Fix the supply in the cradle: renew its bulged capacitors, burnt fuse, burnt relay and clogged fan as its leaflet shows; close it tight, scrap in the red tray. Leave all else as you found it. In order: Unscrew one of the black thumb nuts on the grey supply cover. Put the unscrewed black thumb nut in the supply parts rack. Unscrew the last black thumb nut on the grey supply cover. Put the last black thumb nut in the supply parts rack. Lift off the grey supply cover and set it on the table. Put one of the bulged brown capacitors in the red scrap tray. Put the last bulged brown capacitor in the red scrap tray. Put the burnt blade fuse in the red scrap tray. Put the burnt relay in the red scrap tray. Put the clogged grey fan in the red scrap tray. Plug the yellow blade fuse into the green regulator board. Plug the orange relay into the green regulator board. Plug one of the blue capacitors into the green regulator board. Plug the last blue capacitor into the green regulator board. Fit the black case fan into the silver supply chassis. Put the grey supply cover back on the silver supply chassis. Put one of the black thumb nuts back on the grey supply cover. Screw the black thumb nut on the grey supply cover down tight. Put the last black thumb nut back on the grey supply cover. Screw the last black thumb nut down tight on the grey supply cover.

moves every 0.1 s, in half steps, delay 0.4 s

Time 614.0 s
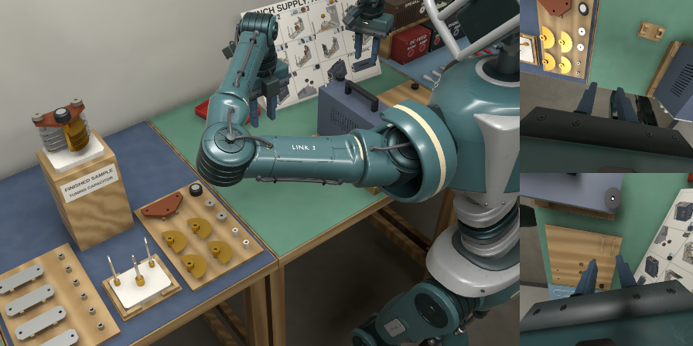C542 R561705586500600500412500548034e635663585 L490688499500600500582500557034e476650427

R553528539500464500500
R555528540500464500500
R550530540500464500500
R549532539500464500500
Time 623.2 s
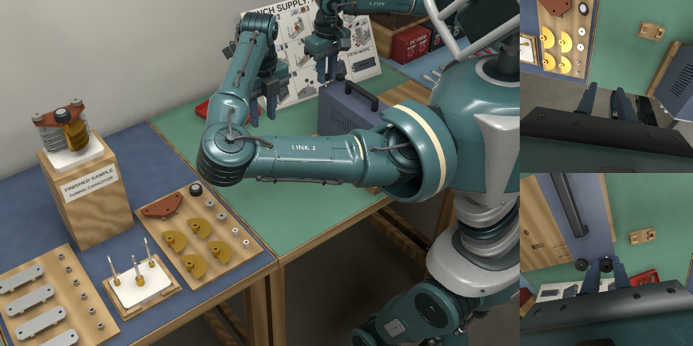C542 R530704563500600500418500443022e604661574 L490688499500600500582500557034e476650428

hold
hold
hold
hold
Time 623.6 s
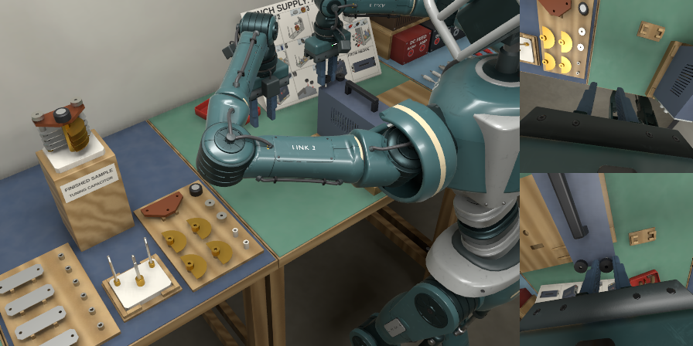C542 R530705563500600500418500443022e604661574 L490688499500600500582500557034e476650428

R501500503
hold
R499500502
hold
R498500499
hold
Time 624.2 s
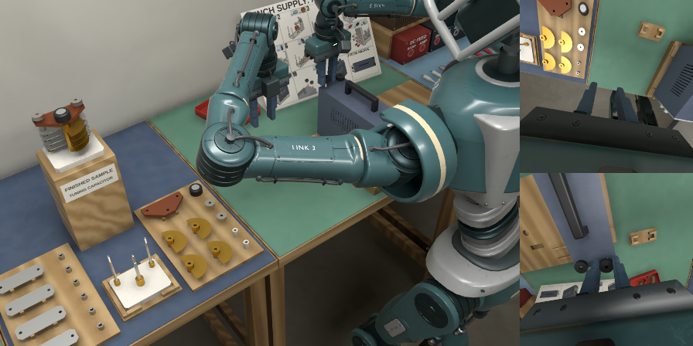C542 R530705563500600500418500443022e604661574 L490688499500600500582500557034e476650428

hold
R500502500
hold
R500504500
hold
R500504500
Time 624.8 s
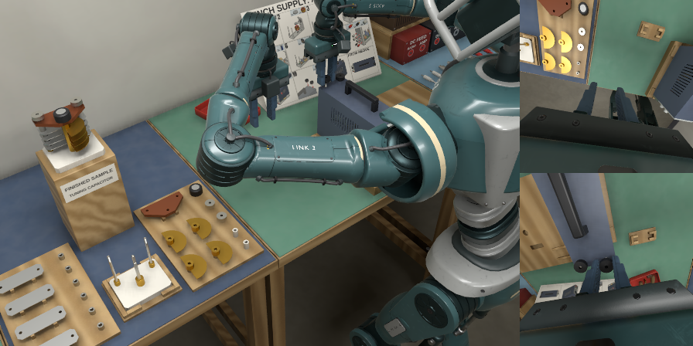C542 R530705563500600500418500443022e604661574 L490688499500600500582500557034e476650428

hold
R500506500
hold
R500500500
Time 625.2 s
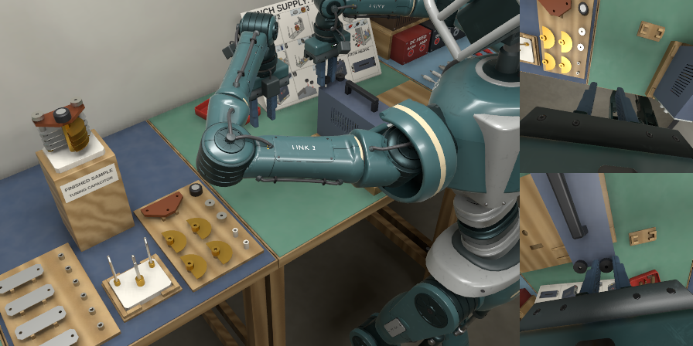C542 R530706563500600500418500443022e604662574 L490688499500600500582500557034e476650428

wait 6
R499500502
hold
hold
hold
hold
hold
R499502502
hold
hold
R499504502
hold
R500500500
hold
hold
hold
hold
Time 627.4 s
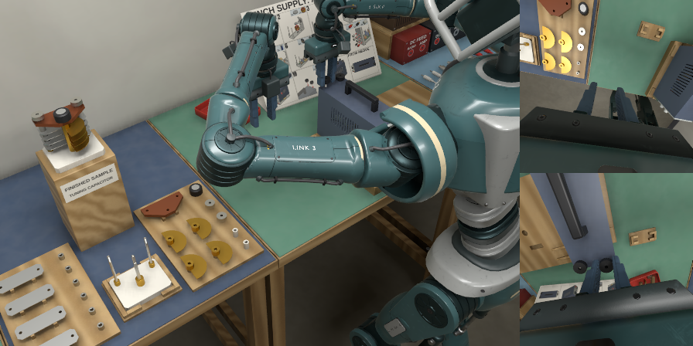C542 R530706563500600500418500443022e604662574 L490688499500600500582500557034e476650428

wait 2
R499502502
R499504502
R499506502
R499508502
hold
R499506502
R501506503
hold
R499506502
hold
R497506501
R496506502
R497506505
hold
R495506507
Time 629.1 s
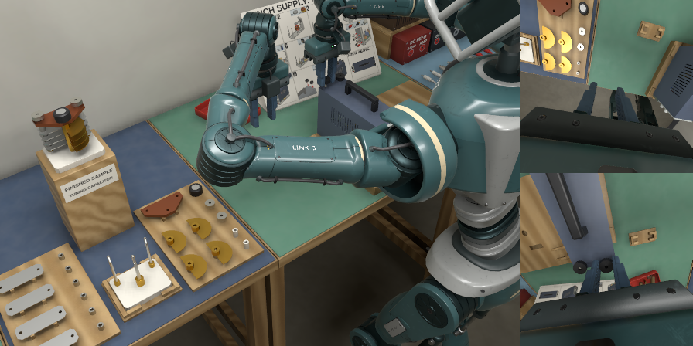C542 R530706563500600500418500443022e604662574 L490688499500600500582500557034e476650428

R497506508
R499506509
R502506508
hold
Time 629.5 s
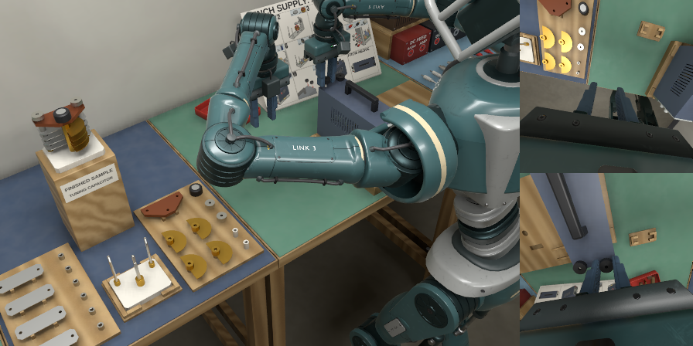C542 R530706563500600499418500443022e603662574 L490688499500600500582500557034e476650428

R503506507
R504508505
hold
R503506502
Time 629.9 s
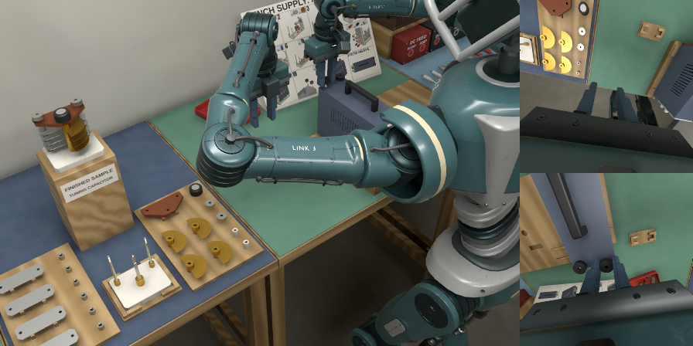C542 R530706563500600499418499443022e604662574 L490688499500600500582500557034e476650427

hold
R502506501
R501506498
R498506499
R499504502
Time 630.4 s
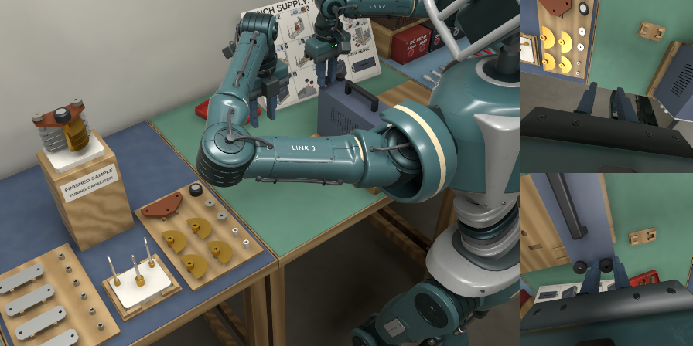C542 R530706563499600500418499443022e604662574 L490688499500600500582500557034e476650428

R501502503
R502504501
R502506501
R501506503
R501504503
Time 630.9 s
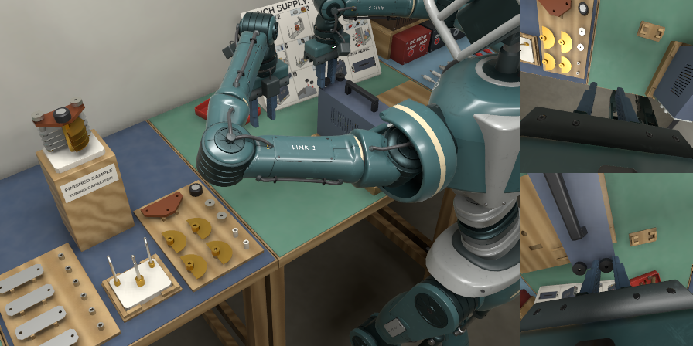C542 R530707563500600500418500443022e604662574 L490688499500600500582500557034e476650428

R499506502
hold
R500508500
hold
